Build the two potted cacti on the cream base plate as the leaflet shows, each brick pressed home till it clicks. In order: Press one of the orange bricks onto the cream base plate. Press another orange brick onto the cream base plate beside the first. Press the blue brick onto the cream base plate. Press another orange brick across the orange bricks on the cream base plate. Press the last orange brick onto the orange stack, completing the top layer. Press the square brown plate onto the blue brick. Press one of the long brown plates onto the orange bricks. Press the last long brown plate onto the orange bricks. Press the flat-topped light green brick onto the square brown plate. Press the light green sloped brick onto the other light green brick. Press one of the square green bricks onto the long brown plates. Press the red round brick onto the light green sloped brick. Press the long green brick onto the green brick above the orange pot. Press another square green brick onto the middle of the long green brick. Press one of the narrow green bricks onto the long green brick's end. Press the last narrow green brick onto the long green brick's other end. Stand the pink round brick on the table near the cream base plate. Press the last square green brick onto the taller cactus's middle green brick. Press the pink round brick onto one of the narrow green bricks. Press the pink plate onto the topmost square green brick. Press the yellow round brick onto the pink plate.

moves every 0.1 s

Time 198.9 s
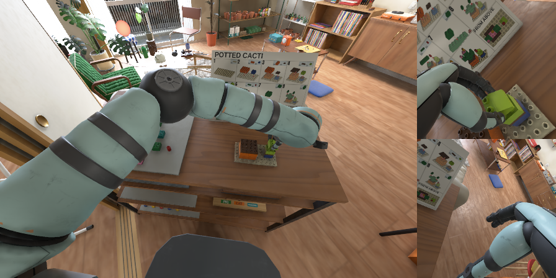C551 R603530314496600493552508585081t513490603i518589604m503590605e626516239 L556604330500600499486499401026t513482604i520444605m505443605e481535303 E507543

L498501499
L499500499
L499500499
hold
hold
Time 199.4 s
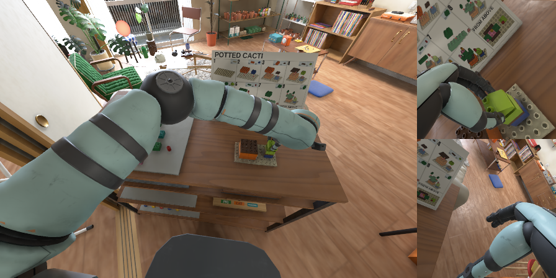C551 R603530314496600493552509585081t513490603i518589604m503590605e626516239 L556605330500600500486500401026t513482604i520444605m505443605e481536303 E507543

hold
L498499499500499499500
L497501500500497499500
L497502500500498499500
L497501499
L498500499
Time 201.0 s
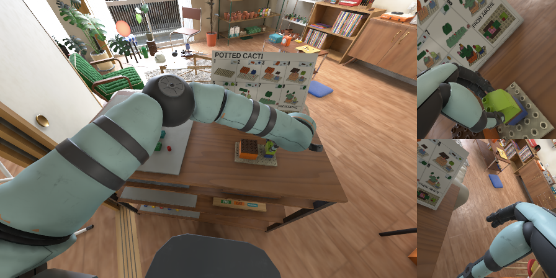C551 R603530314496600493552508585081t513490603i518589604m503590605e626516239 L556607331502600500488500401026t513481604i520443605m505443605e482538303 E507543

L498504499
L498502499
L498499499
hold
hold
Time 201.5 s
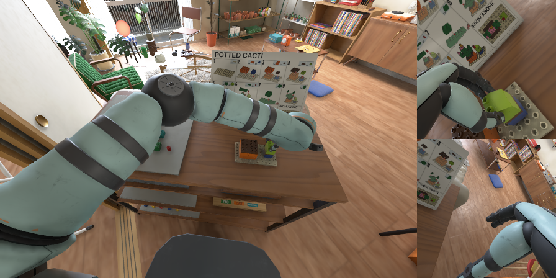C551 R603530314496600493552509585081t513490603i518589604m503590605e626516239 L556607330501600500488500401026t513481604i520443605m505443605e481538303 E507543

hold
Lt502487497i499507498m500506498
L499500499t500501500i500501500m500501500
L499499499i500499500m500499500
L499496499t500501500i500498500m500498500
L499488499t500501500i500498500m500498500
L497480499t500502500i500497500m500497500e498486499
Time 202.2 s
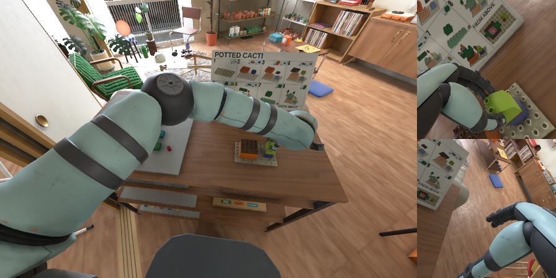C551 R603530314496600493552509585081t513490603i518589604m503590605e626516239 L556605330501600500488500401031t513484604i521441605m506441605e481536303 E507543

L487476499t500507500i500492500m500492500
L475477501t500510500i500487500m500488500
L461486502500499500500m500489500
L450496504i499493500
L445501504499499501500
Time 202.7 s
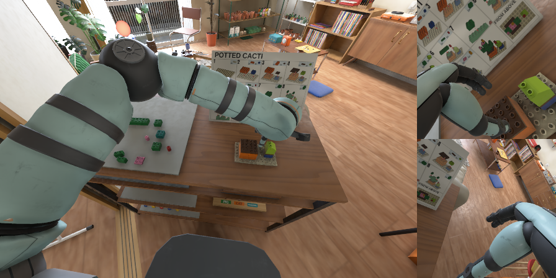C551 R603530314496600493552509585081t513490603i518589604m503590605e626516239 L540597332502600501489501401053t513494604i521428605m506428605e466526308 E507543

L443503504
L444502503
L444502503500499501500
L444503503
L443503504
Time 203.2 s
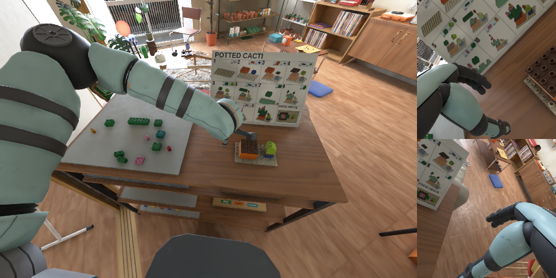C551 R603530314496600493552509585081t513490603i518589604m503590605e627516239 L507599334502600501490501401054t513494604i520427605m506427605e433523310 E507543

L443504504499499501500
L444504503
L444503503500499501500
L444502504500499501500e453501481
L444503504e455502477
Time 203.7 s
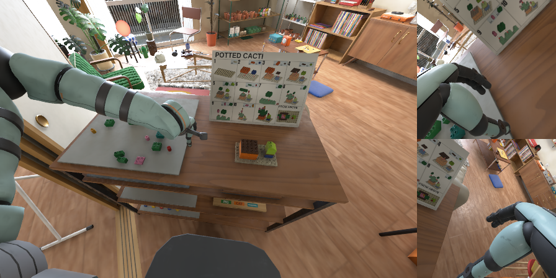C551 R603530314496600493552509585081t513490603i518589604m503590605e627516238 L480601336501600500491500400054t513494604i520427605m506427605e410524303 E507543

L445503503500499501500e456503474
L447503503
L449502503500499500500
L455505502
L463508502500499501500
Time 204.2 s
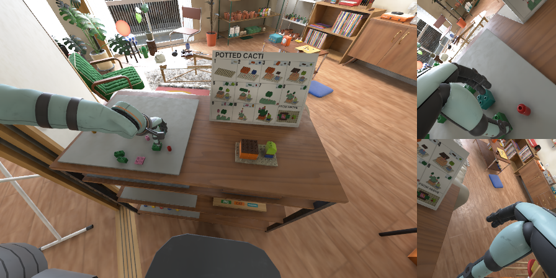C551 R603530314496600493552508585081t513490603i518589604m503590605e627516239 L452604338501600500492500400054t513494604i520427605m506427605e388526287 E507543

L475512502
L487514501
L495509500
hold
hold
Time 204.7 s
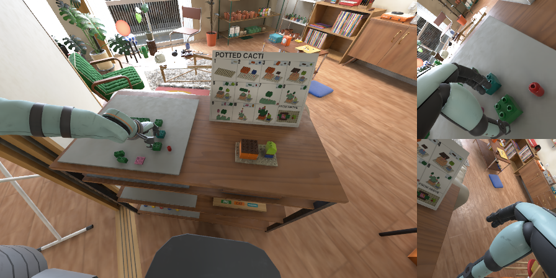C551 R603530314496600493552509585081t513490603i518589604m503590605e627516239 L444609339500600500493500400054t513494604i520427605m506427605e385529284 E507543

hold
hold
hold
L501499499
hold
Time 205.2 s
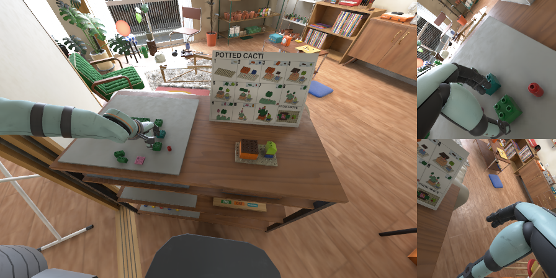C551 R603530314496600493552508585081t513490603i518589604m503590605e627516239 L445609339500600500493500400054t513494604i520427605m506427605e385529284 E507543

hold
hold
L500507499t500494500i500506500m500505500
L500514500
L500515500m500505500
L500512499t500495500i500505500m500505500e504505506
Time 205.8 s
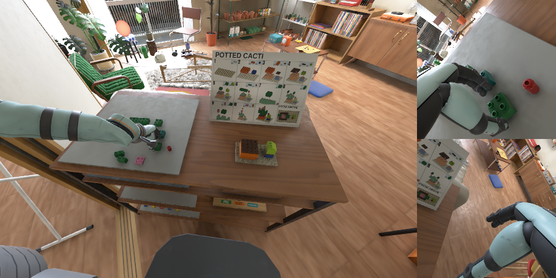C551 R603530314496600493552508585081t513490603i518589604m503590605e627516239 L445614339500600500493500400045t513489604i520433605m506432605e386532287 E507543

L500507499t500496500i500505500m500505500
L500504499t500496500i500505500m500505500
Lt500496500i500505500m500505500
Lt500496500i500505500m500505500
Lt500496500i500504500m500505500
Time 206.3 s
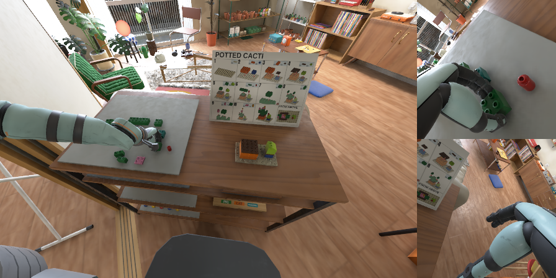C551 R603530314496600493552508585081t513490603i518589604m503590605e627516239 L445617339500600500493500400032t513484604i520440605m505439605e387533288 E507543

Lt500496500i500504500m500505500
Lt500501500i501500500m500505500
L499497499t500495499i500502499m500502499
L499488499t501485497i499506499m500505498
L500478499t502475493i498510497m499508496
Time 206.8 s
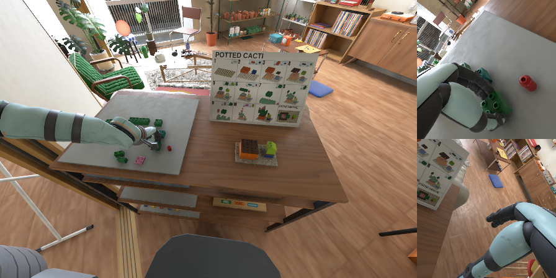C551 R603530314496600493552509585081t513490603i518589604m503590605e627516239 L444615339500600500493500400028t513483604i520442605m506442605e386531287 E507543

L503472498t502476493i499511497m499510496
L507469498t502476493i499513497m499512496
L520468498
L534470497499501500500e519484515
L544480496e530485525
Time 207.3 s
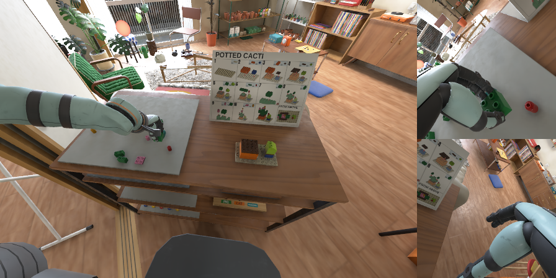C551 R603530314496600493552508585081t513490603i518589604m503590605e627516239 L456598338500600500492500400026t513481604i520443605m505443605e393522291 E507543

L551490496500501500500
L554496496
L555498495500501500500
L554498494500502500500
L554498494
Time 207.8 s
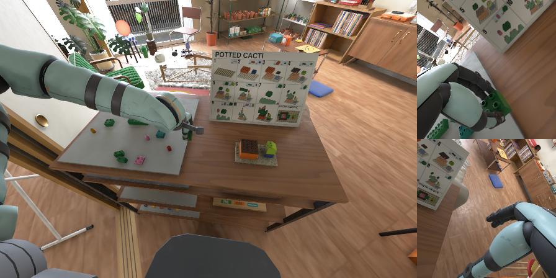C551 R603530314496600493552508585081t513490603i518589604m503590605e627516239 L483597336499600499490499400026t513481604i520443605m505443605e413521304 E507543

L554499495501501499500e554497517
L554498495501501499500e553500513
L553498495e551503509
L553499495500501499500
L552499495500502499500
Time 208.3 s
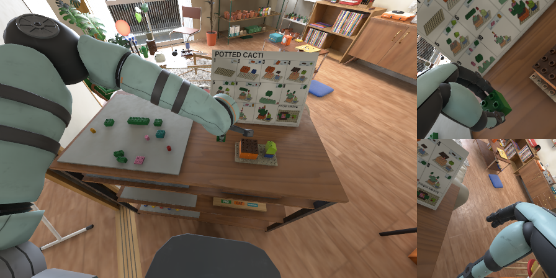C551 R603530314496600493552508585081t513490603i518589604m503590605e627516239 L513597334499600499489499401026t513481604i520443605m505443605e443520310 E507543

L550498495
L544500496501501499500
L537503497501501499500
L525509498
L513513499501501499500
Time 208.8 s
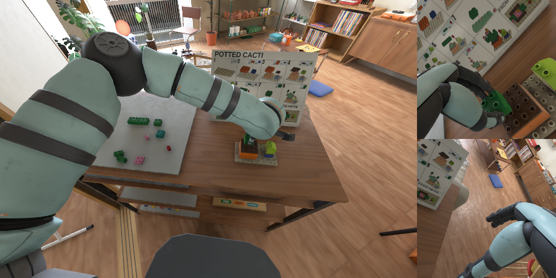C551 R603530314496600493552508585081t513490603i518589604m503590605e626516239 L536599332499600499487499401026t513481604i520443605m505443605e463526309 E507543

L504510500t501476492
L499506500
L498503499
L499501499
L499500499
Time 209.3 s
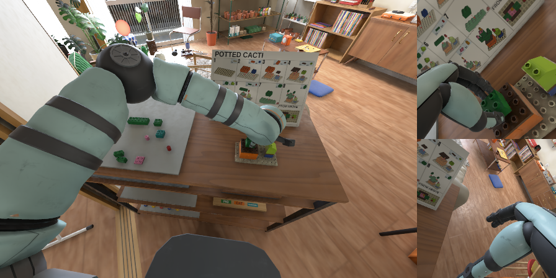C551 R603529314496600493552508585081t513490603i518589604m503590605e626516239 L538603332500600500486500401026t512481604i520443605m505442605e465529309 E507543

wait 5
L498499499
hold
hold
hold
L499499499501499499500
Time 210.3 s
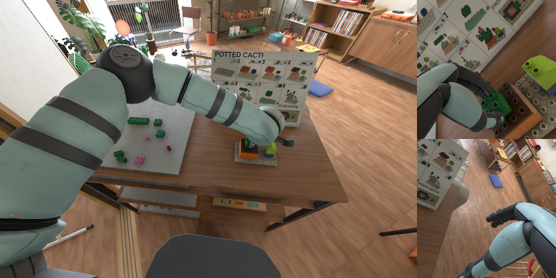C551 R603530314496600493552508585081t513490603i518589604m503590605e626516239 L537604332500600500486500401026t512481604i520443605m505442605e465529309 E507543

L500501500502499497500
L501501500501499498500
L500501499
L499500499
L498499500
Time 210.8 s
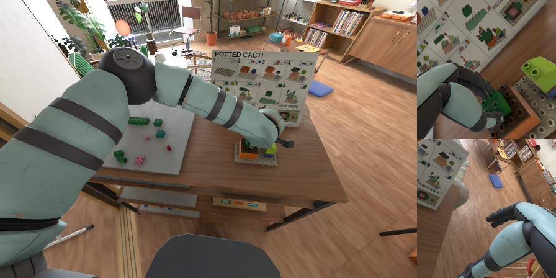C551 R603530314496600493552508585081t513490603i518589604m503590605e626516239 L538605333502600501488502401026t512481604i520443605m505442605e465530309 E507543

L497499500
L497499499
L498499498
L499500497
L500503498
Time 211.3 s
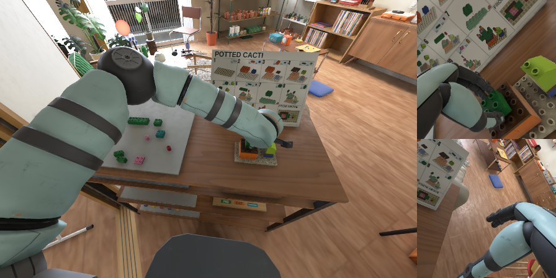C551 R603530314496600493552509585081t513490603i518589604m503590605e626516239 L537605333502600502488502401026t512481604i520443605m505442605e465530309 E507543

L500506499
L499507499
L499506500
hold
hold
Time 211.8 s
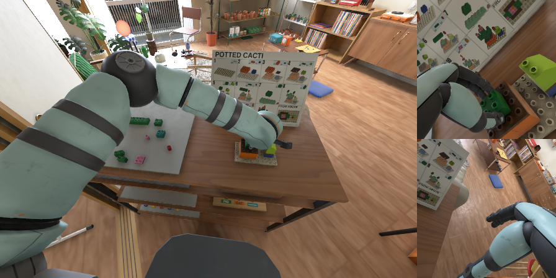C551 R603530314496600493552508585081t513490603i518589604m503590605e627516239 L538606333502600502488502401026t512481604i520443605m505443605e466531310 E507543

L499502499
L499499499
hold
hold
hold
L499499499t502488497i499506498m500506498
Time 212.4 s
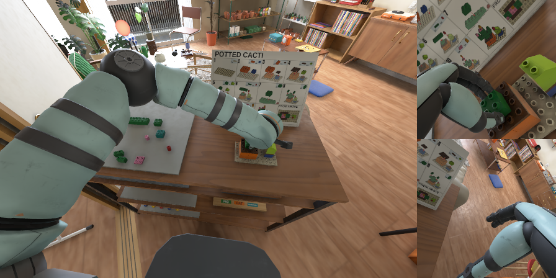C551 R603530314496600493552508585081t513490603i518589604m503590605e626516239 L538606333502600501488502401027t512482604i520443605m505442605e465531309 E507543

Lt500501500i500501500m500501500
L499498499i500499500m500499500
L499496499t500501500i500498500m500498500
L499489499t500501500i500498500m500498500
L497480499t500502500i500497500m500497500
L488477499t500504500i500494500m500495500
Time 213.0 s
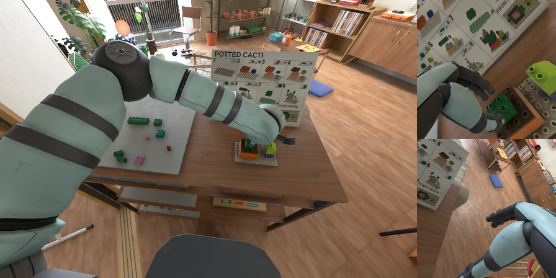C551 R603530314496600493552508585081t513490603i518589604m503590605e626516239 L535599333502600502488502401034t512485604i520438606m505438605e462526309 E507543

L477480500t501503500i500495500
L464489501499499501500t501501500
L454497502
L449502501
L448504501e458495500
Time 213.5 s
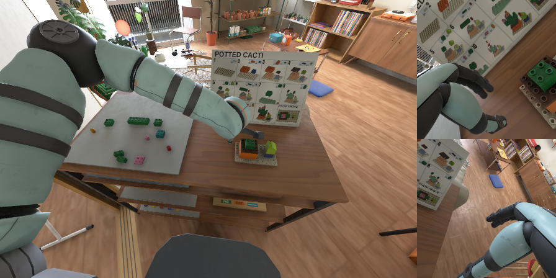C551 R603530314496600493552509585081t513490603i518589604m503590605e627516239 L515598334502600501489501401038t513486604i520435605m505436605e446522310 E507543

L448504501e458496498
L448504501499499501500e455501496
L448505501
L448504502
L448504502499499501500
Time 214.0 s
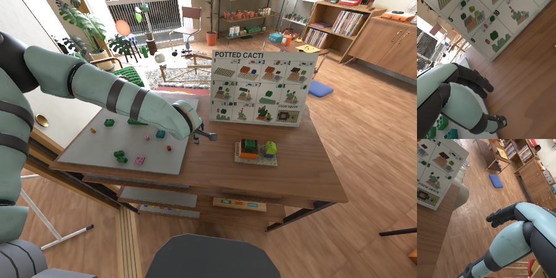C551 R603530314496600493552509585081t513490603i518589604m503590605e627516239 L487600335502600501489501401038t513486604i520435605m505435605e419522307 E507543

L449504501
L451504501500499501500
L453504501
L460506501e471502480
L468510501e479505485
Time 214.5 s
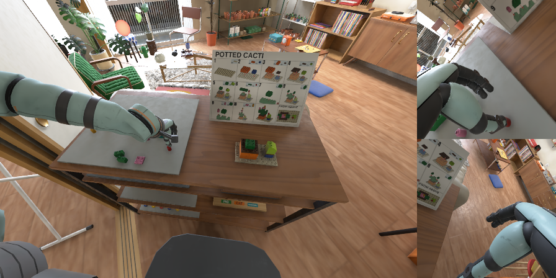C551 R603530314496600493552508585081t513490603i518589604m503590605e627516239 L462604336501600501490501400038t513486604i520435605m505435605e397524295 E507543

L479512500e488507492
L488513499499499501500e495509499
L495508500e500506502
hold
hold
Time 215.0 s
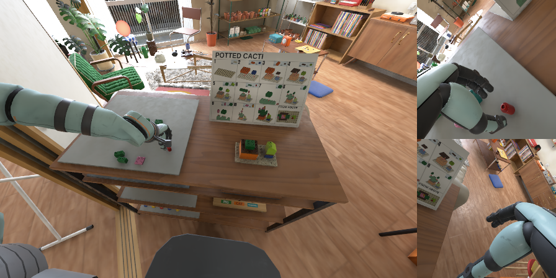C551 R603530314496600493552509585081t513490603i518589604m503590605e627516239 L457609336500600499491499400038t513486604i520435605m505435605e394527293 E507543

hold
hold
hold
L501499499
hold
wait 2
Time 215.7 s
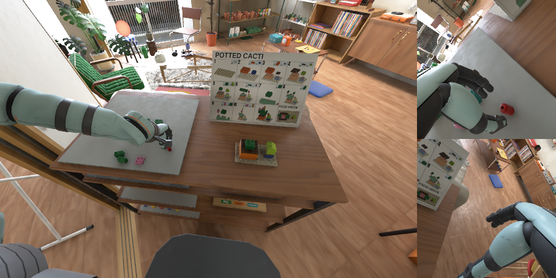C551 R603530314496600493552508585081t513490603i518589604m503590605e627516239 L458609336500600500491499400038t513486604i520435605m505435605e394527293 E507543

L500507499t500495500i500505500m500505500
L500515499
L500515499t500495500i500506500m500505500
L500511499t500496500i500506500m500505500
L500507499t500496500i500506500m500505500
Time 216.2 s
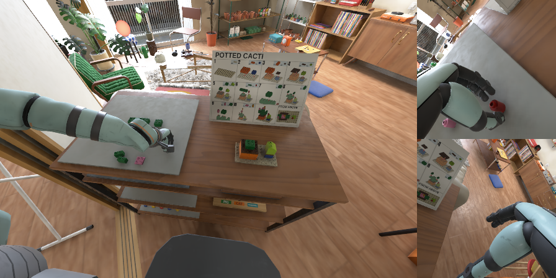C551 R603530314496600493552508585081t513490603i518589604m503590605e627516239 L458616336500600499491499400026t513481604i520443606m505442605e395532295 E507543

L499504499i500506500m500505500
L499501499t500496500i500506500m500505500
Lt500496500i500506500m500505500
L500499499t500496500i500506500m500505500
Lt500496500i500506500m500505500
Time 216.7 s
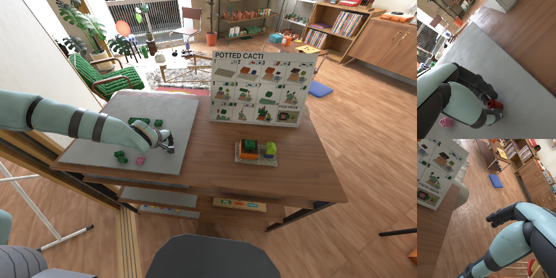C551 R603530314496600493552508585081t513490603i518589604m503590605e627516239 L458617336500600500491499400013t513476604i520451606m505450606e395533296 E507543

Lt500496500i500506500m500505500
L500497499t500501500m500506500
L499488499t500497499i499503499m500501499
L500478499t501492498i499504498m500502498
L502473498t501486496i499504497m500503497
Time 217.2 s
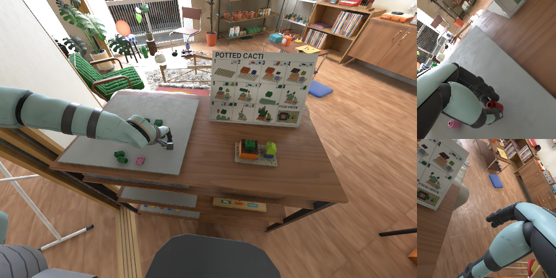C551 R603530314496600493552508585081t513490603i518589604m503590605e627516239 L458611336500600500491500400009t513475604i520454606m505452605e394530295 E507543

L505470498
L516469498500501500500i498506498m500505498e511481502
L528469497e520480509
L539477496t501490497m500506497e530485517
L547486496e540490523
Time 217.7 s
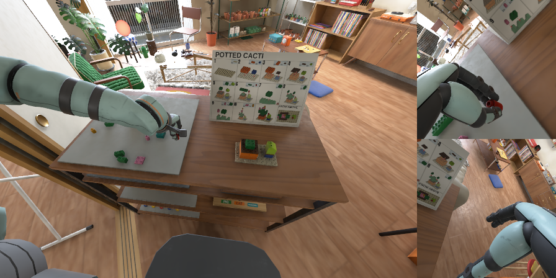C551 R603530314496600493552508585081t513490603i518589604m503590605e627516239 L473597335500600500490500400008t513473604i520454606m505452605e402520297 E507543

L551492495500501500500e548494524
L551495494e550496521
L550496494e549497517
L550496494e550498513
L550496494501501499500
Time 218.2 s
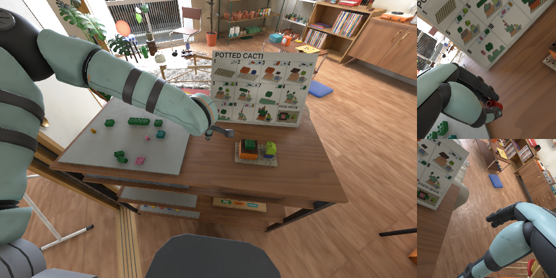C551 R603530314496600493552508585081t513490603i518589604m503590605e627516239 L501595333499600499489499401008t513474604i520454606m506452605e429517308 E507543

L550496495
L550495495
L549496495
L550496495500501499500
L550495495
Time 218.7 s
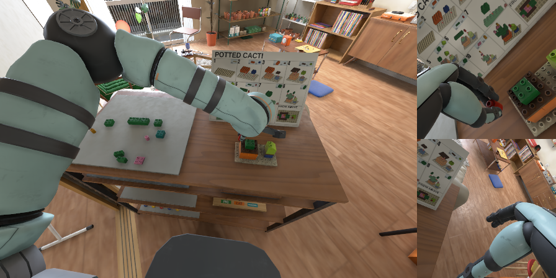C551 R603530314496600493552508585081t513490603i518589604m503590605e626516239 L530593330499600499488499401008t513474604i520454606m506452605e456519308 E507543

L548495495501501499500
L546497496
L540499496501501499500
L533502497
L522507498
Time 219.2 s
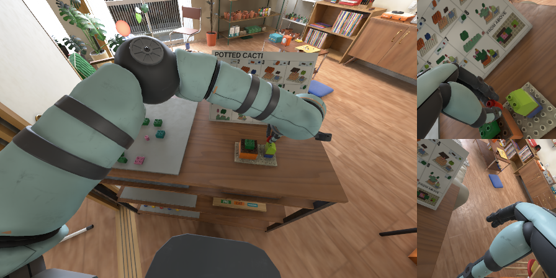C551 R603530314496600493552508585081t513490603i518589604m503590605e626516239 L552594328499600500487499401008t513474604i520454606m506452605e477525303 E507543

L512511499
L504510500
L499506500
L498503499
L499501499
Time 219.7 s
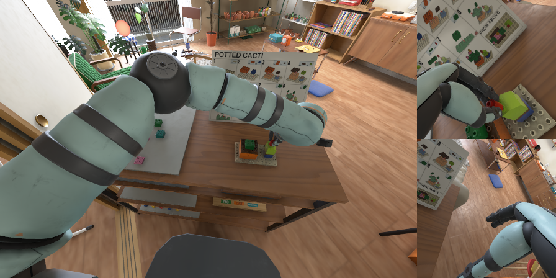C551 R603530314496600493552508585081t513490603i518589604m503590605e626516239 L555599328500600500487500401008t513474604i520454606m506452605e481529302 E507543

L499500499
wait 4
L498499499
hold
L498498499
hold
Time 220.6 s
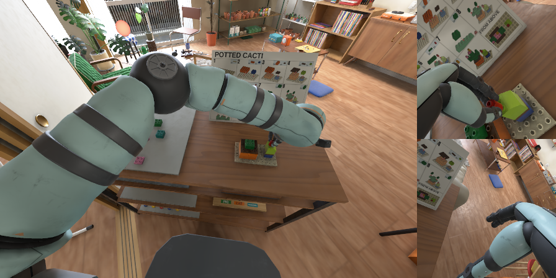C551 R603530314496600493552508585081t513490603i518589604m503590605e626516239 L555599328500600500487500401008t513474604i520454606m506452605e480529302 E507543

hold
hold
L499500499500501498500
L499502498501501496500
L499502499501500497500
L499501499
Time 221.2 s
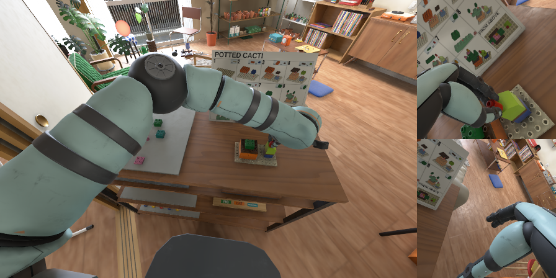C551 R603530314496600493552508585081t513490603i518589604m503590605e626516239 L555600328504600501487501401008t513474604i520454606m506452605e479530303 E507543

L499500499
L498499499
hold
L499499498
L500499499i499505498m499505498
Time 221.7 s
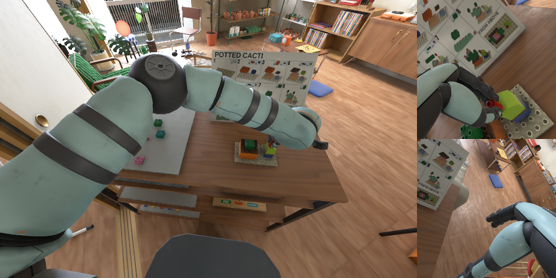C551 R603530314496600493552508585081t513490603i518589604m503590605e626516239 L555601328504600501487501401008t513474604i520455606m505452605e479530303 E507543

hold
L500499500
L499500501
L498501500
L498501498
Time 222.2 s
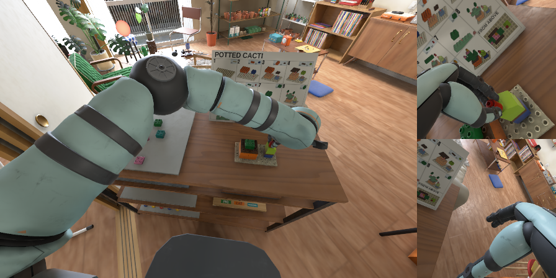C551 R603530314496600493552508585081t513490603i518589604m503590605e626516239 L555601329504600501487501401008t513474604i520455606m505452605e479530303 E507543

L498502498
hold
L499501499
hold
L498499499
